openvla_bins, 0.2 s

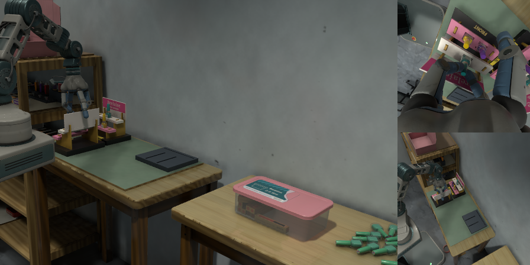R -502 -77 1875, 6 99 14, 82 -13 56, 7, tips 0 -11 157, 97 0 156, 0 15 157, -98 0 155. Camera 635, 4 -96 -28

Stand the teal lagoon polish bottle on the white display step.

128 129 128 128 128 128 0 128 126 129 128 128 128 128 131 130 128 128 128
